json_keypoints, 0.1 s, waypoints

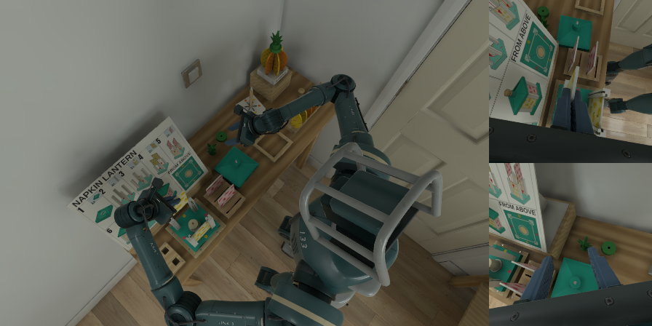R 480 -212 256, 65 18 -74, 27 -96 0, 50. L 528 88 270, -15 -55 -82, -96 27 0, 3. Base. Camera 205 239 1247, 17 -35 -92, -90 -44 1
{"right": {"points": [402.0, -233.7, 344.5, 470.1, -177.9, 255.7, 489.2, -245.6, 255.8]}, "left": {"points": [545.7, 153.6, 368.7, 516.6, 90.8, 270.0, 538.9, 84.5, 270.1]}, "base": [0.0, 0.0, 0.000]}

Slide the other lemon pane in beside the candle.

{"right": {"points": [401.9, -233.6, 344.5, 470.0, -177.8, 255.7, 489.2, -245.5, 255.8]}, "left": {"points": [544.4, 154.0, 361.6, 516.8, 90.7, 262.9, 536.2, 85.3, 263.0]}, "base": [-0.5, 0.1, 0.000]}
